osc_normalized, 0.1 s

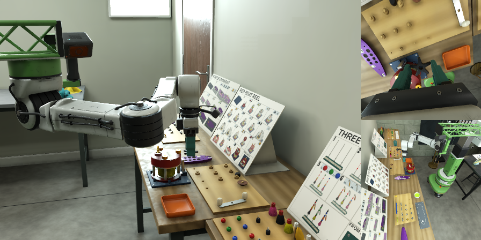R 796 -33 139, 1 -1 -100, -31 -95 1, 51. Base. Camera 372 -1070 564, 34 90 -27, 94 -35 -1

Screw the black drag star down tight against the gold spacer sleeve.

[-0.081, 0.092, 0.035, 0.003, 0.003, 0.309, 0.13, 0.000, 0.000, 0.000]
